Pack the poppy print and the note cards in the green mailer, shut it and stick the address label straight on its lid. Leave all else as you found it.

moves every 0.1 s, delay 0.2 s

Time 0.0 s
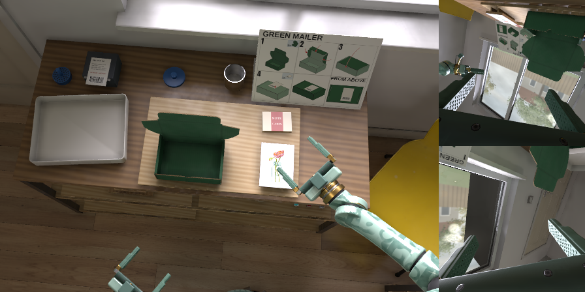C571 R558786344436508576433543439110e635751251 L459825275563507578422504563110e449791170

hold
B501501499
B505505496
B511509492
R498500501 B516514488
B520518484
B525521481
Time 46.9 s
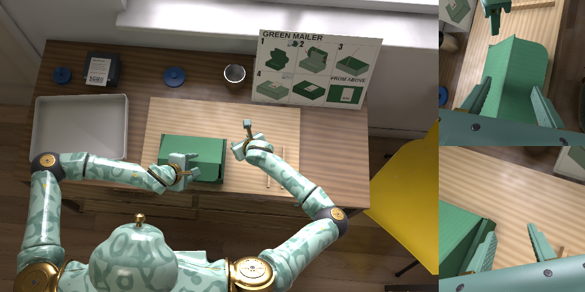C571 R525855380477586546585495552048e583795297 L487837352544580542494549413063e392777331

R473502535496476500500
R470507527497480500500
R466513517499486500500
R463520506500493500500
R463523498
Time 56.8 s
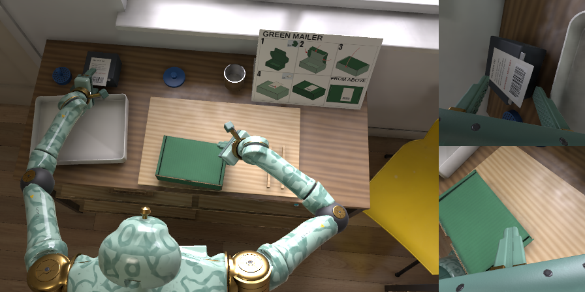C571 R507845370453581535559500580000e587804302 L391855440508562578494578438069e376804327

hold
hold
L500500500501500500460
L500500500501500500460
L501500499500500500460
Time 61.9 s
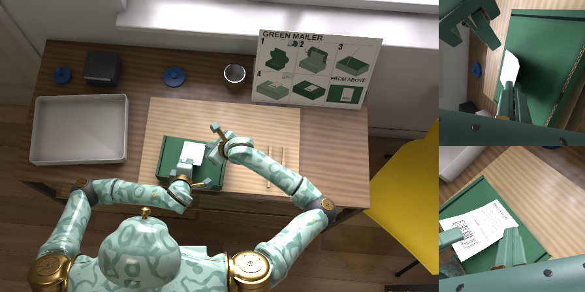C571 R495849371453581534559501581000e579809309 L482847358511567573490574434000e405823323

R487515500 L500510496
R493515500
R497513500
R499510500
hold
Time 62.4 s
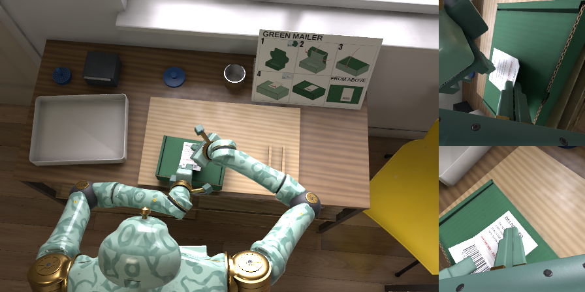C571 R484857372453581535559500581000e570815313 L481853356511567574490574434000e404824322

hold
R500506500
hold
L500500500500500500500
hold
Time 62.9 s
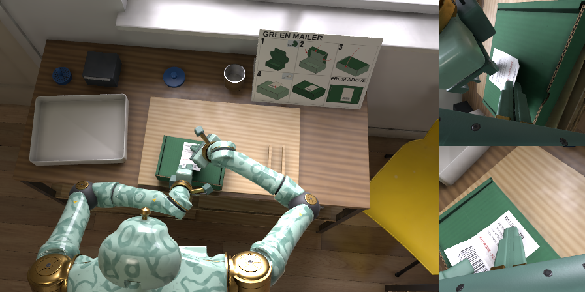C571 R484858372452580535559500580000e570816312 L481853356511567574490575434000e404824322

hold
hold
R500505500 L500499500500500500512
hold
L500497497
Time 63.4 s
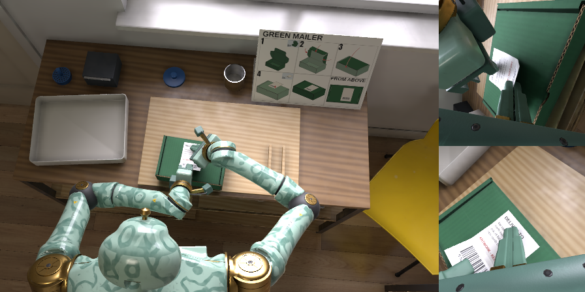C571 R484858372452580535559500580000e570816312 L481853356511567574490575434000e404824322

L499494493499500501500
L497490487
R500504500 L494486486500500500506
R500501499 L486487494
R500498497 L477489505500500500510
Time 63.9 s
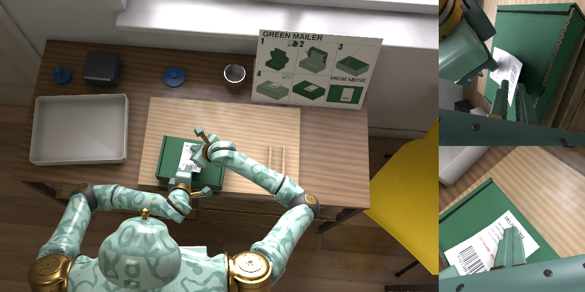C571 R484858372452580535559500580000e570816312 L480850352510567573490574434018e404825321

R499495489 L467490516
R497493481 L460491523500499500510e457480508
R496498478 L457492526
R497505480 L457492527500500500510
R498508488 L457493527
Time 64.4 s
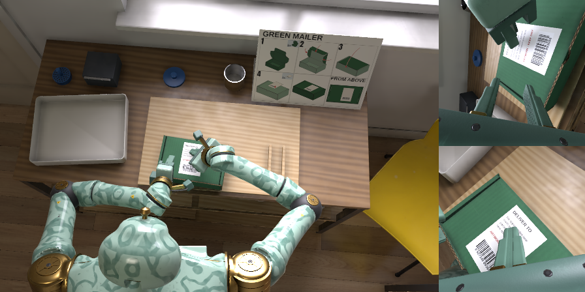C571 R483856366453581535559500580000e571816311 L464844358510567573490574434038e390822322

R499507496 L458493526500500500509
R500505499 L459492526
L463493523500500500503
R500501498 L473495518
R500498496 L483497511
